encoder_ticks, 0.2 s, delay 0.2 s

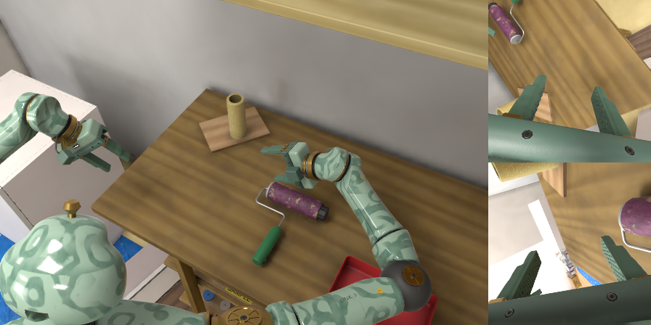R joints 76 78 -57 96 -68 54 29, 608 -347 926, 55 67 -49, -37 -34 -87, 79. L joints 118 27 -80 80 -93 95 -157, 592 38 1017, 1 -53 -85, 8 84 -53, 60. Torso joints 172. Base. Camera -103 -260 1778, 65 -1 -76, -8 -99 -6
2909,2933,1404,3145,1276,2666,2376,79,3392,2355,1135,2959,986,3129,261,60,172,0,0,2048

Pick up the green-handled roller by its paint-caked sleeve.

3014,2928,1343,3135,1035,2888,2788,79,3392,2354,1135,2958,987,3129,260,60,172,0,0,2048
